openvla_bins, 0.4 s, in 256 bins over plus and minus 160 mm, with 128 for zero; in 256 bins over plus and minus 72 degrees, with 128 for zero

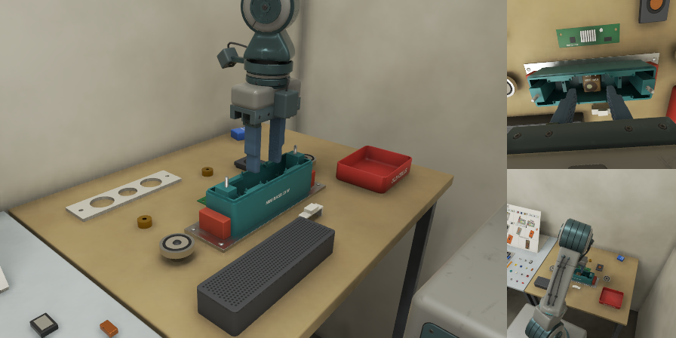R 17 -16 651, -3 91 41, 64 -30 71, 45. Camera 1138, 2 -91 -41

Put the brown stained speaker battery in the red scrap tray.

127 136 132 128 128 128 104
